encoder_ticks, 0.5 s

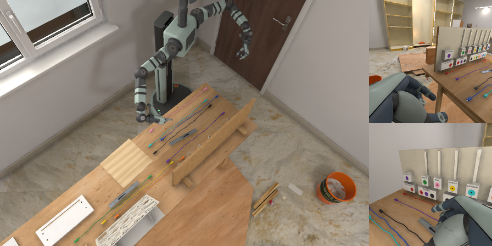R joints 62 107 82 62 13 -80 -64, 262 -590 220, 6 78 -62, 100 -8 1, 60, tips 13 -11 103, 13 88 104, 5 36 62, -9 33 56. L joints 100 63 62 93 18 -42 -50, 490 193 222, -39 -68 -61, -87 50 0, 14, tips 13 -20 105, 13 -58 106, 5 -36 63, -8 -34 55. Torso joints 791. Base. Camera 774 -1406 1892, -20 44 -88, 88 48 5
2755,3267,2977,2750,2196,1133,1324,60,13,-11,103,13,88,104,5,36,62,-9,33,56,3184,2768,2756,3106,2252,1575,1484,14,13,-20,105,13,-58,106,5,-36,63,-8,-34,55,791,0,0,2048

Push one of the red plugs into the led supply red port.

2751,3271,2984,2757,2197,1137,1325,60,13,-10,103,14,89,104,5,36,62,-9,33,55,3183,2769,2755,3104,2251,1572,1483,14,13,-20,105,13,-58,106,5,-36,62,-8,-33,56,791,7,21,2048
